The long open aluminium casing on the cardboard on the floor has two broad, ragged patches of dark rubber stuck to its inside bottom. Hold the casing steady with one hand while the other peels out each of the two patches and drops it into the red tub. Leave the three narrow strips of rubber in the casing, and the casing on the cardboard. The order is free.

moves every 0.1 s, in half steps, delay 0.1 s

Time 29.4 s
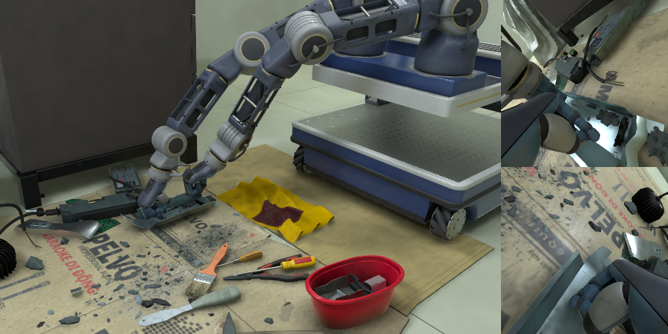C524 R443672544526596513422529444000t518537568i517528598m505537563r492533555e502568588 L465663561499600505597500525000t509458600i517471599m506463557r492465551e535550550

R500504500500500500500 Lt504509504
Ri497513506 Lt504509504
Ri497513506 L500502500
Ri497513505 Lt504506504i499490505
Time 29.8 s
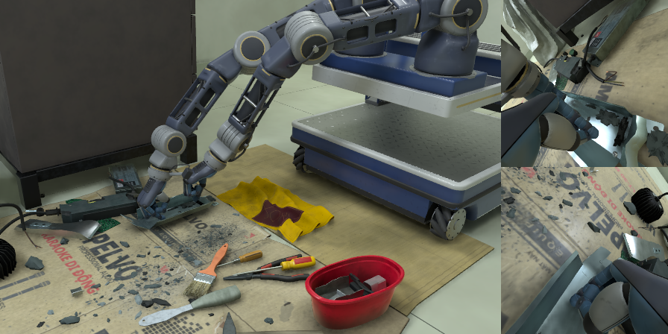C524 R443671544526596513422529444000t518537568i516530599m505537563r492533555e501568588 L465663561499600505597500525000t507458601i516468601m506463563r491466556e535550550

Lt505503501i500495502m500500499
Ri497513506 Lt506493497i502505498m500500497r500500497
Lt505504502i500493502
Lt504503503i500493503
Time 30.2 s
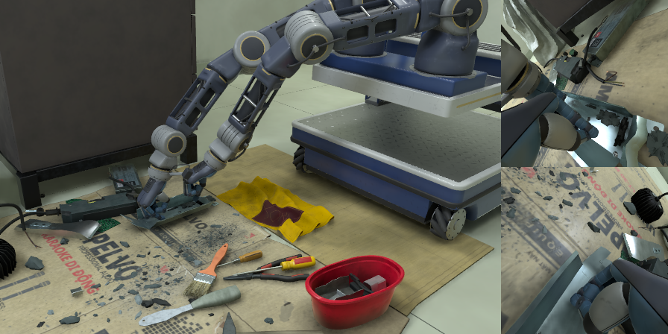C524 R443671544526596513422529444000t518537568i516531600m505537563r492533555e501568588 L465663561499600505597500525000t507458601i516468602m506463561r491466554e535550550

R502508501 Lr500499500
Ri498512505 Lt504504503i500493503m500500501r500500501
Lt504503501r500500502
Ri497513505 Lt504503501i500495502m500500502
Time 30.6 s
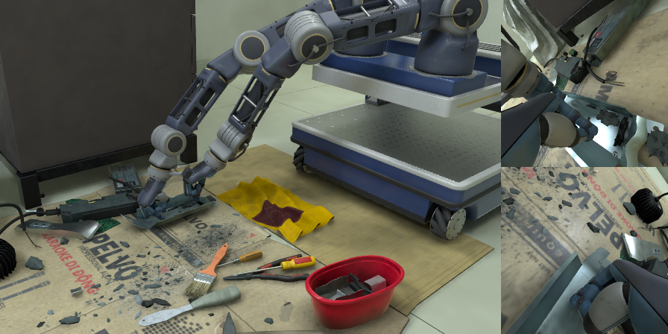C524 R443671544526596513422529444000t518537568i516531600m505537563r492533555e501567588 L465663561499600505597500525000t507460603i516462604m506463561r491466554e535550550

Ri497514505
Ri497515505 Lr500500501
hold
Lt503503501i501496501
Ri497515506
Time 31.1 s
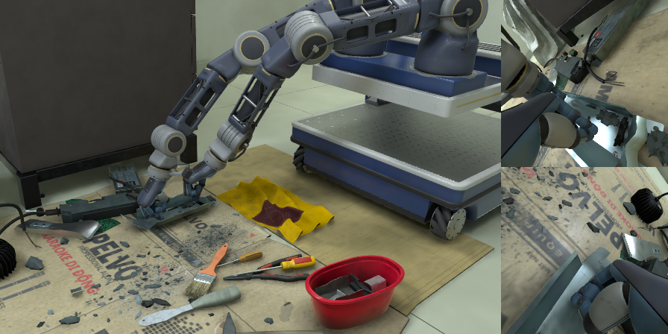C524 R443671544526596513422529444000t518537568i516533600m505537563r492533555e501567588 L465663561499600505597500525000t507460603i516462604m506463562r491466555e535550550

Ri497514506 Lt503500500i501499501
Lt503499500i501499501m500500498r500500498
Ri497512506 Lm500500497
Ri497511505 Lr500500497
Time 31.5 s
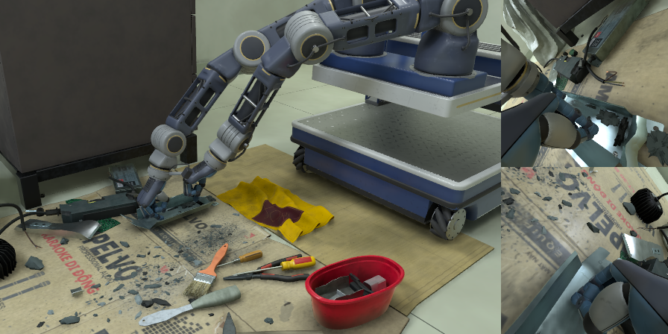C524 R443671544526596513422529444000t518537568i516533600m505537563r492533555e501567588 L465663561499600505597500525000t508459602i517463604m506463562r491466555e535550550

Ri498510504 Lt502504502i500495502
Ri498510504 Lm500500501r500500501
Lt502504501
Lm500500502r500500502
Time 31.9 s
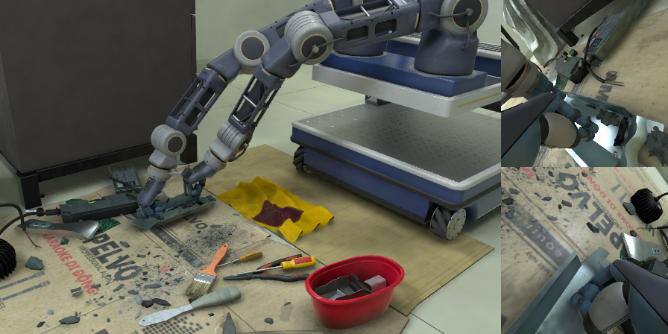C524 R443671543526596513422528444000t518537568i516532600m505537563r492533555e501567588 L465663561499600505597500525000t508461603i517461605m506463560r491466553e535550550

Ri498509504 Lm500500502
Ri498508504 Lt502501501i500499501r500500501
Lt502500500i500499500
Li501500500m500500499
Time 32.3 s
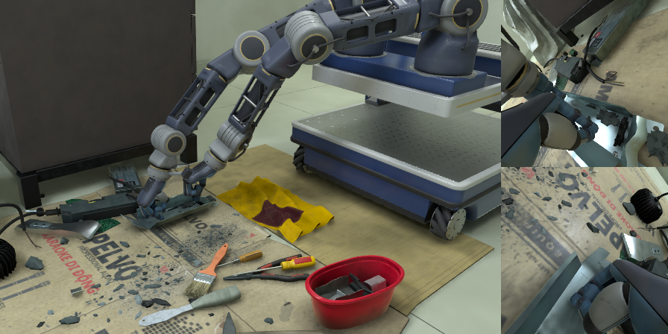C524 R443671543526596513422528444000t518537568i516532600m505537563r492533555e501567588 L465663561499600505597500525000t508461603i517461604m505463562r491466555e535550550

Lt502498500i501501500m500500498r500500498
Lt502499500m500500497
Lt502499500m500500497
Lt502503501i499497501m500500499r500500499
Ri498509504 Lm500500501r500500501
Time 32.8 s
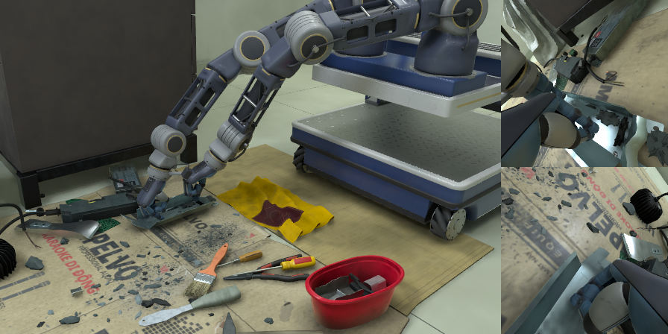C524 R442671543526596513422528444000t518537568i516532600m505537563r492533555e501567588 L465663561499600505597500525000t508460603i518461604m506463559r491466553e535550550

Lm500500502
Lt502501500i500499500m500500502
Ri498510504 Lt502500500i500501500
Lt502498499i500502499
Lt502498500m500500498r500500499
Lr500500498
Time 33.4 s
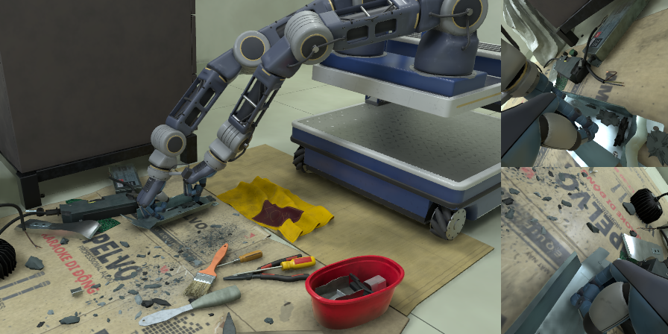C524 R442671543526596513422528444000t518537568i516532600m505537563r492533555e501567588 L465663561499600505597500525000t508461603i517461604m505463561r491466554e535550550

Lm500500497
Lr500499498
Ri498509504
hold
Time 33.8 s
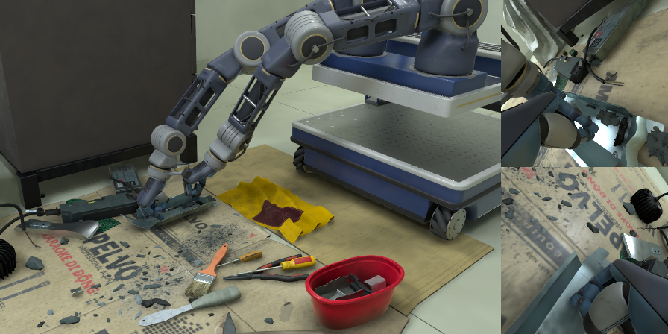C524 R443671543526596513422528444000t518537568i516532600m505537563r492533555e501567588 L465663561499600505597500525000t508460603i517461604m506463558r491466552e535550550

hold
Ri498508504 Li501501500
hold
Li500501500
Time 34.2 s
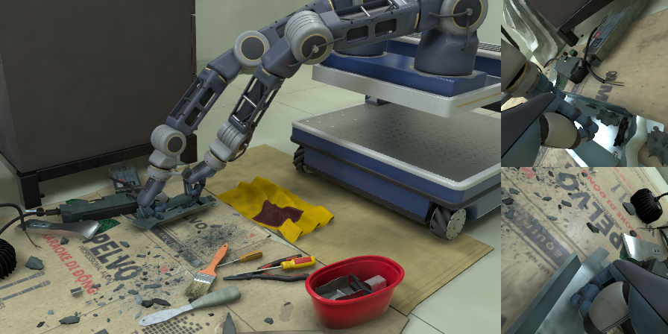C524 R442671543526596513422528444000t518537568i516532600m505537563r492533555e501567588 L465663561499600505597500525000t508460603i518461605m506463558r491465551e535550550

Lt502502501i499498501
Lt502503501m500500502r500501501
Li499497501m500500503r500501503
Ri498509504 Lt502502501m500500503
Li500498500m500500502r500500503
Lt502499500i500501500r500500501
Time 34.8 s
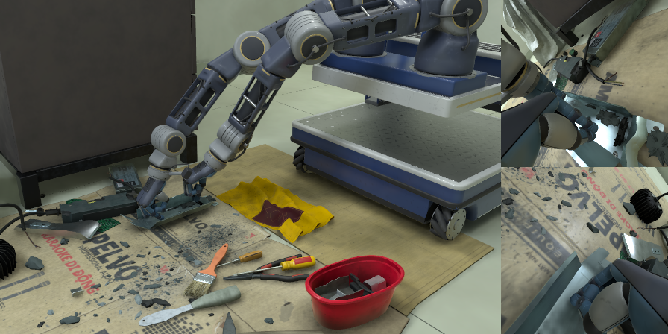C524 R442671543526596513422528444000t518537568i516532600m505537563r492533555e501567588 L465663561499600505597500525000t508462603i517459605m506463560r491466553e535550550

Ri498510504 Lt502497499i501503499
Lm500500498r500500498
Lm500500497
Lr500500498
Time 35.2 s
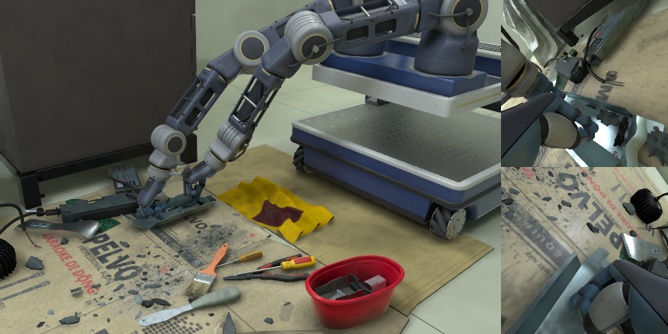C524 R442671543526596513422528444000t518537568i516532600m505537563r492533555e501567588 L465663561499600505597500525000t508460603i518460605m506463561r491466554e535550550

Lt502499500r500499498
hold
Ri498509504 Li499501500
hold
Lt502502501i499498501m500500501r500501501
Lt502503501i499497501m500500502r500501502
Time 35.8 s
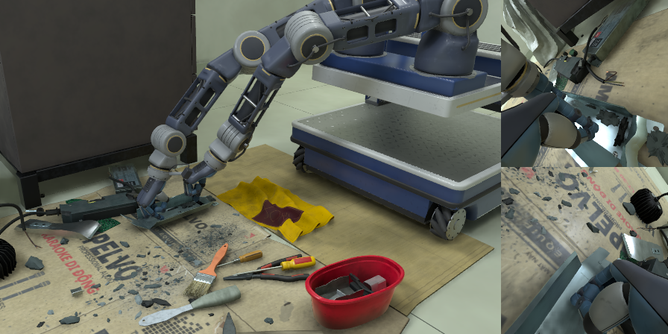C524 R442671543526596513422528444000t518537568i516532600m505537563r492533555e501567588 L465663561499600505597500525000t508460603i518461605m506463558r491465551e535550550

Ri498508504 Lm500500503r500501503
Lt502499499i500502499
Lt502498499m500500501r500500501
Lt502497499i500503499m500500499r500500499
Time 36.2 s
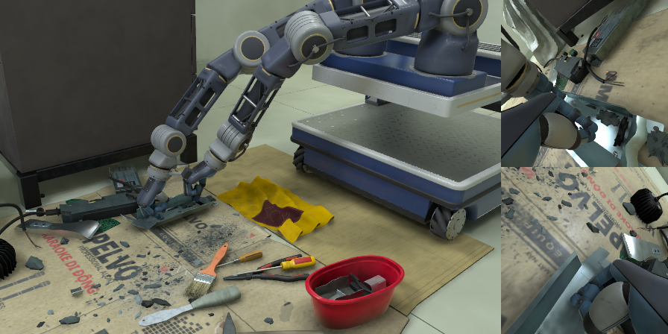C524 R442671543526596513422528444000t518537568i516532600m505537563r492533555e501567588 L465663561499600505597500525000t508462603i517459605m506463561r491466554e535550550

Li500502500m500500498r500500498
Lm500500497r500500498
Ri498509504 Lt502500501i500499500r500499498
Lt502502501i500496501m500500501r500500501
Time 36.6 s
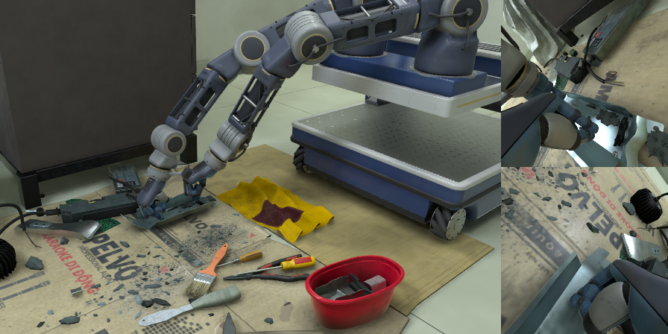C524 R442671543526596513422528444000t518537568i516532600m505537563r492533555e501567588 L465663561499600505597500525000t508461603i517461604m506463559r491466553e535550550

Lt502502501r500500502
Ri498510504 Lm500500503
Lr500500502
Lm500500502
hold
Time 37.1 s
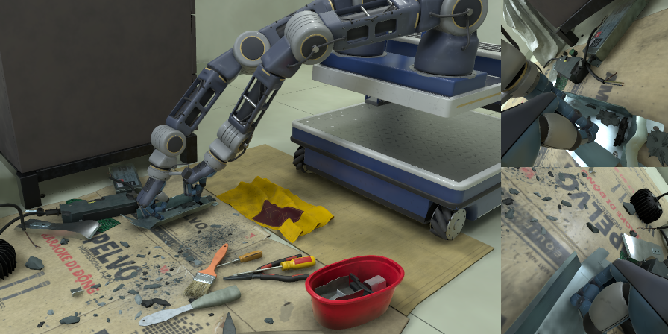C524 R442671543526596513422528444000t518537568i516532600m505537563r492533555e501567588 L465663561499600505597500525000t508463604i517461604m506463561r491466554e535550550

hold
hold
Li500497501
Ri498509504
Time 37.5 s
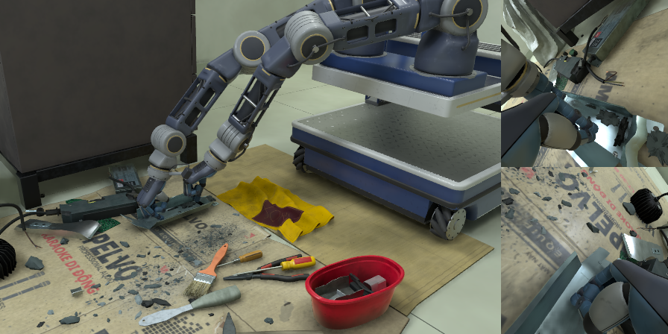C524 R442671543526596513422528444000t518537568i516532600m505537563r492533555e501567588 L465663561499600505597500525000t508463604i517461604m506463562r491466555e535550550

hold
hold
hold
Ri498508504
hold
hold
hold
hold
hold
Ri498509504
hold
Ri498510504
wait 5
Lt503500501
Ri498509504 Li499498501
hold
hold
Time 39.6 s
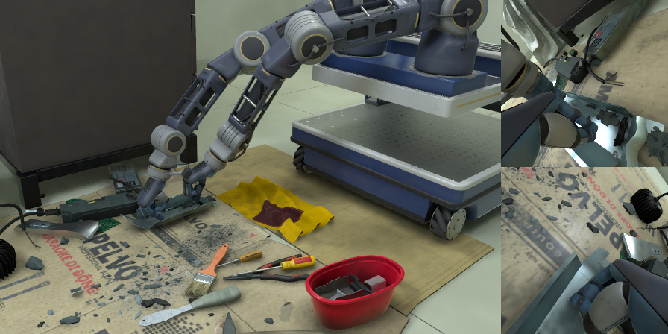C524 R442671543526596513422528444000t518537568i516532600m505537563r492533555e501567588 L465663561499600505597500525000t508462604i517459605m505463562r491466555e535550550

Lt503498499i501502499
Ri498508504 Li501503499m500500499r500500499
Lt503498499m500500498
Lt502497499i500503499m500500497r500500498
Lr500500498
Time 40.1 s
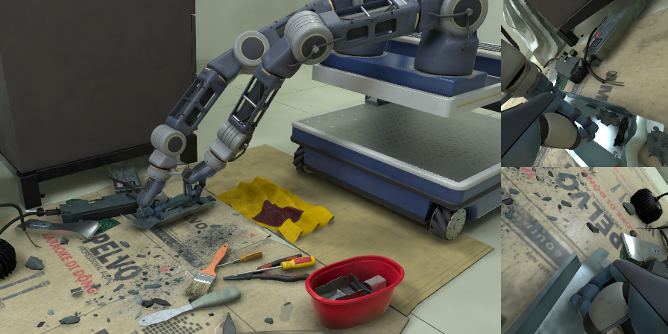C524 R442671543526596513422528444000t518537568i516532600m505537563r492533555e501567588 L465663561499600505597500525000t508461603i517460605m506463561r491466554e535550550

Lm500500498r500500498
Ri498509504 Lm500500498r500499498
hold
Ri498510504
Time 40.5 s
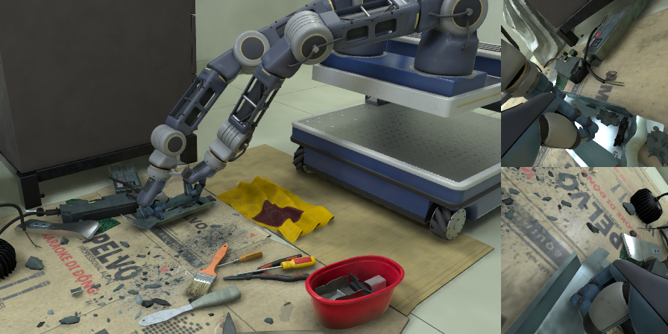C524 R442671543526596513422528444000t518537568i516532600m505537563r492533555e501567588 L465663561499600505597500525000t508461603i518461605m506463558r491465552e535550550

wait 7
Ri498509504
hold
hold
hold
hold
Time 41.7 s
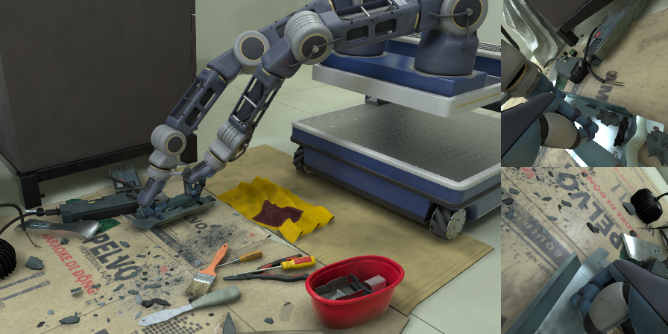C524 R442671543526596513422528444000t518537568i516532600m505537563r492533555e501567588 L465663561499600505597500525000t508461603i518461605m506463558r491465551e535550550

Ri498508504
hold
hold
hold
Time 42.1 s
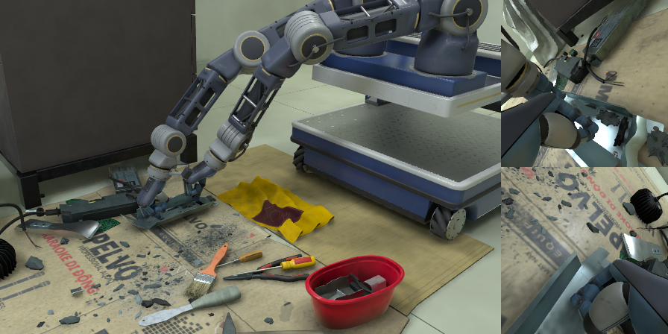C524 R442671543526596513422528444000t518537568i516532600m505537563r492533555e501567588 L465663561499600505597500525000t508461603i518461605m506463558r491465551e535550550

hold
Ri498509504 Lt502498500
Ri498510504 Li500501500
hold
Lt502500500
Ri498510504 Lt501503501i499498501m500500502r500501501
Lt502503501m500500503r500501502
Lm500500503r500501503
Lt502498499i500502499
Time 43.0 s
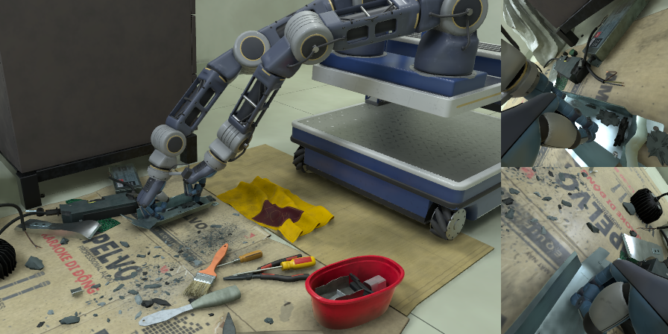C524 R443671543526596513422528444000t518537568i516532600m505537563r492533555e501567588 L465663561499600505597500525000t508462604i517459605m506463559r491466552e535550550

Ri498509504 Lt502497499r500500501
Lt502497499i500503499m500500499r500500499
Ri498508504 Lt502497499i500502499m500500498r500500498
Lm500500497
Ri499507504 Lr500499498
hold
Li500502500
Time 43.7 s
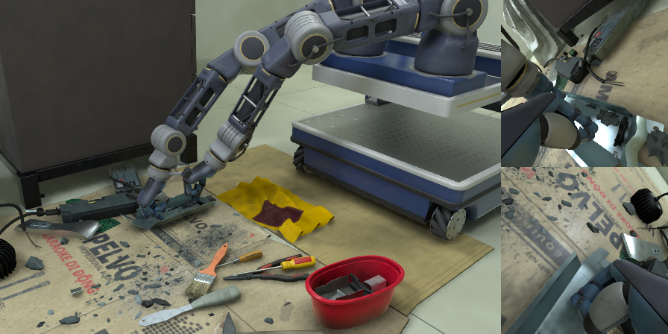C524 R442671543526596513422528444000t518537568i516532600m505537563r492533555e501567588 L465663561499600505597500525000t508461603i517460604m506463558r492466552e535550550

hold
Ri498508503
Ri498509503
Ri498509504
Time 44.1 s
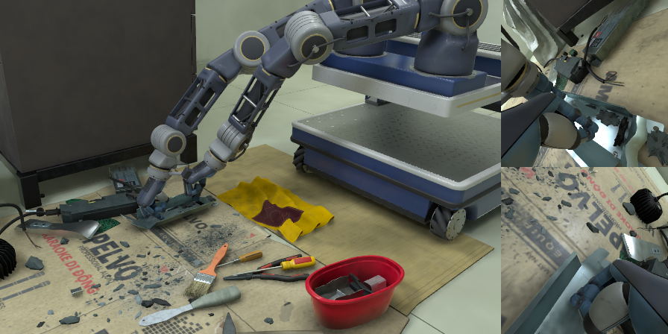C524 R442671543526596513422528444000t518537568i516532600m505537563r492533555e501567588 L465663561499600505597500525000t508461603i518460605m506463558r491465551e535550550

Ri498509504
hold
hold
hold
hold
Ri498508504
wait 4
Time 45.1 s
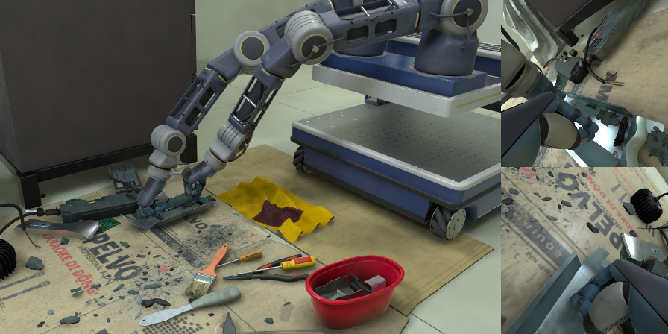C524 R442671543526596513422528444000t518537568i516532600m505537563r492533555e501567588 L465663561499600505597500525000t508461603i518460605m506463558r491465551e535550550

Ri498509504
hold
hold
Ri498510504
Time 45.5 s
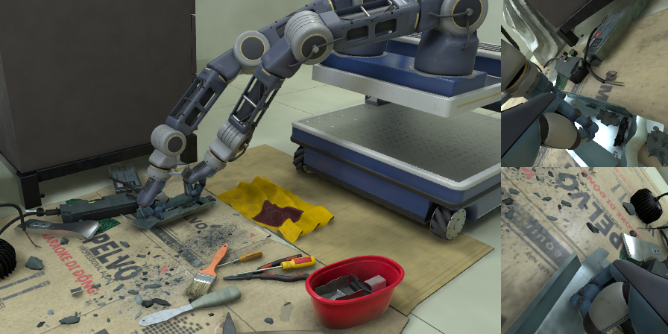C524 R442671543526596513422528444000t518537568i516532600m505537563r492533555e501567588 L465663561499600505597500525000t508461603i518460605m506463558r491465551e535550550

hold
hold
Ri498510504
hold
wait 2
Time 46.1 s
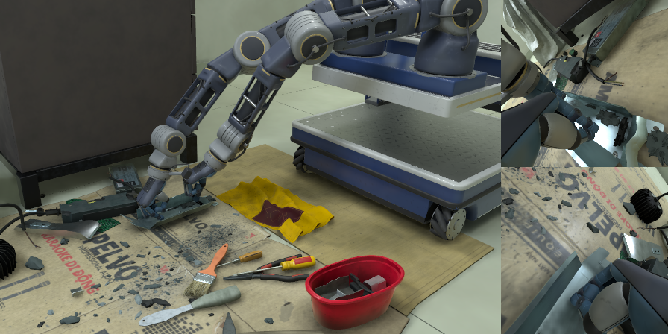C524 R443671543526596513422528444000t518537568i516532600m505537563r492533555e501567588 L465663561499600505597500525000t508461603i518460605m506463558r491465551e535550550

Ri498509504 Lt503498500
Ri498508504
hold
Lt502499500
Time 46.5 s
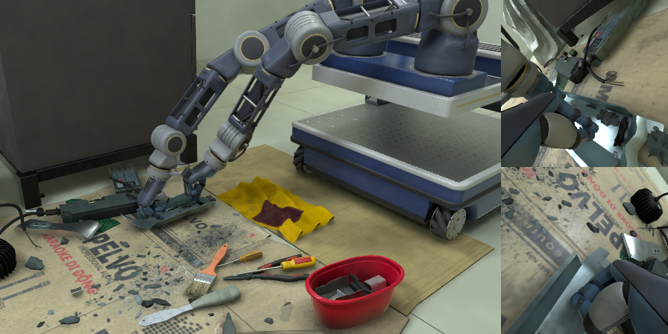C524 R443671543526596513422528444000t518537568i516532600m505537563r492533555e501567588 L465663561499600505597500525000t508461603i518460605m506463558r491465551e535550550

Ri498507504 Li499501500m500500501r500500501
Lr500501501
Lt502502500i499499500m500500502r500501502
Ri498508503 Lt502502501i500498501m500500503r500501502
Ri498509503 Li500497501r500500502
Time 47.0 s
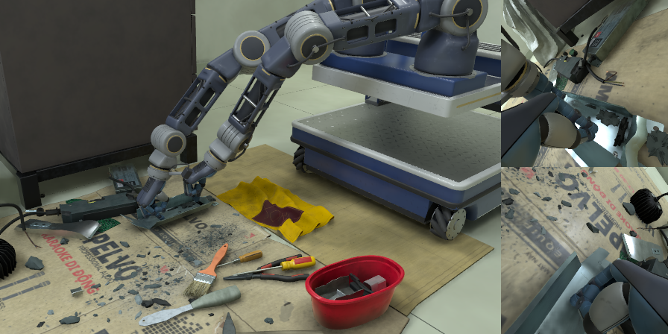C524 R442671543526596513422528444000t518536568i516531601m505537563r492533555e501567588 L465663561499600505597500525000t508462603i517461605m506463559r492466552e535550550

Ri498510504 Lm500500502r500500502
Ri498511504
Lm500500501
Li500499500
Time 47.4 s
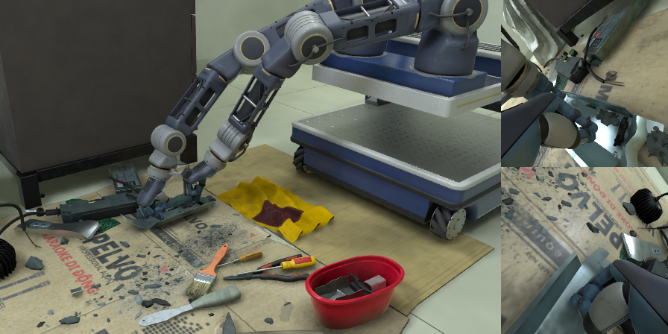C524 R442671543526596513422528444000t518537568i516532600m505537563r492533555e501567588 L465663561499600505597500525000t508463604i517459605m506463561r492466555e535550550

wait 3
Ri498509504 Li500497501
hold
Ri498508504
hold
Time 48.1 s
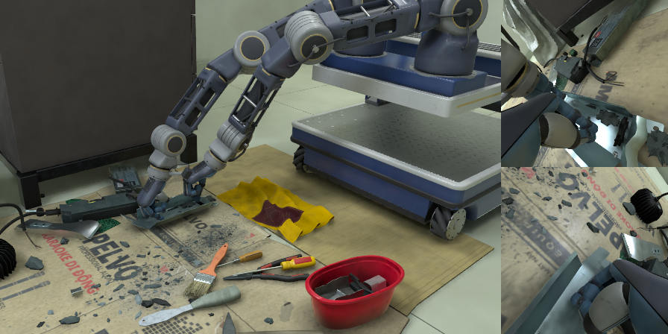C524 R443671543526596513422528444000t518537568i516533600m505537563r492533555e501567588 L465663561499600505597500525000t508463604i517460605m505463562r492466555e535550550

Ri498507504
Ri499506503 Lt502500500
Lt502503501i500494502
Ri499506503 Lt499516503i500483504
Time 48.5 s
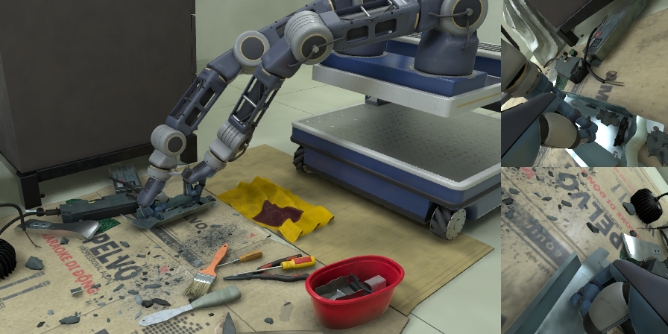C524 R442671543526596513422528444000t518537568i516532600m505537563r492533555e501567588 L465663561499600505597500525000t508463604i517460605m505463562r492466555e535550550

Lt499529502i499468503
Ri499505503 Lt503537500i499462499
Lt504535496i498471497
Li498481496
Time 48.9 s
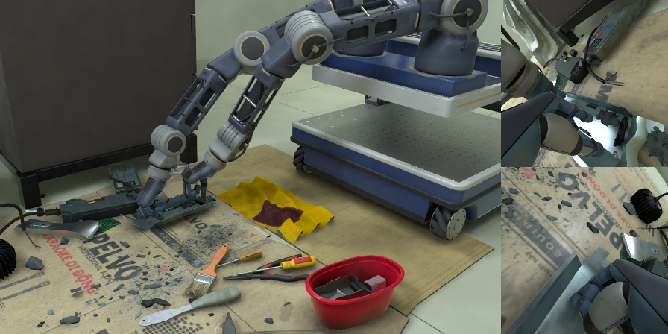C524 R442671543526596513422528444000t518537568i516532600m505537563r492533555e501567588 L465663561499600505597500525027t508487607i516432609m505463562r492466555e535550550

Li498487496
Lt501505499
Li499494498
Rr500501501 L500502500500502500500t501496501i499502500
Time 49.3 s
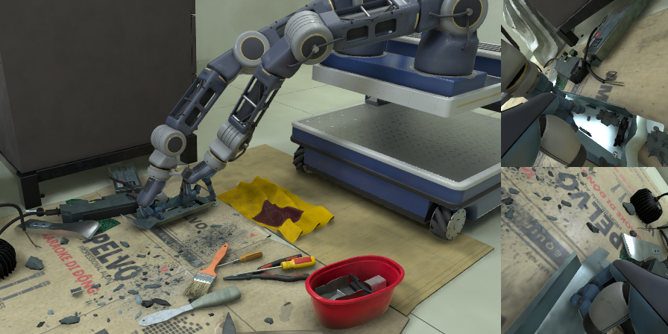C524 R442671543526596513422528444000t518537568i516531600m505537563r492533555e501567588 L465663561499600505597500525059t511510603i514415605m505463562r492466555e535550550

L503498505500512500500t501489499i498510495
Ri498506503 L507492511499526502500t501485493i499512491
L509490515499532504500t500486489i500509489
Ri498507503 L510490516500532503500t500489488i501508489
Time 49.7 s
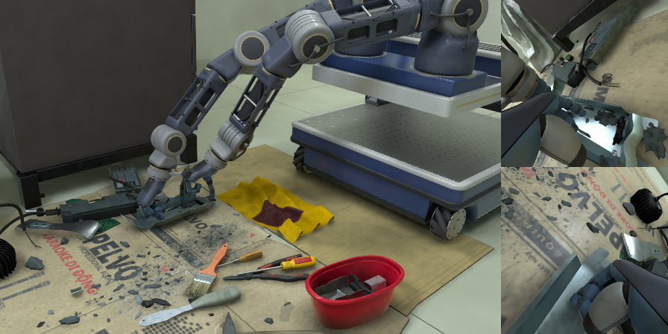C524 R442671543526596513422528444000t518537568i516531600m505537563r492534556e501567588 L466662562499600504599501515044t513500603i512425603m505463562r492466555e536549547

L510494516500532503500t501489492i501509494
Rr499500500 L510496516500534503500t500495499i500505499
Ri498507503 L512498517499534502500t500502500i500500499
Rr500500499 L512500517499532502500t500497498i501504498
